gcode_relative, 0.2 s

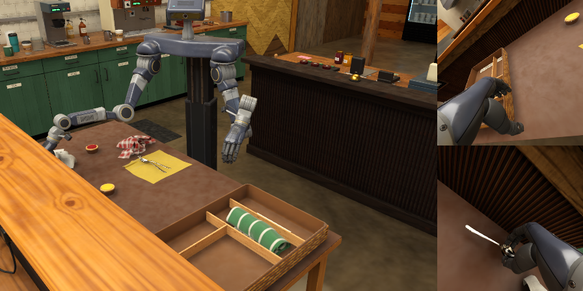R 665 -449 45, 2 -1 -100, 92 -39 2, 22, tips 15 27 124, 24 65 125, 6 65 125, -10 42 56, -22 41 51. L 448 383 173, 0 0 -100, -98 18 0, 75, tips 16 -2 124, 21 -92 125, 4 -92 125, -12 -93 121, -28 -94 108. Base. Camera 1871 869 964, -84 -32 -44, -36 93 0

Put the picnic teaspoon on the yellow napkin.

T1 G91 G1 X-16.0 Y18.8 Z6.4 A-0.1 B0.0 C0.6 S8.1
T2 G91 G1 X0.0 Y0.0 Z0.0 A0.0 B0.0 C0.0 S75.6
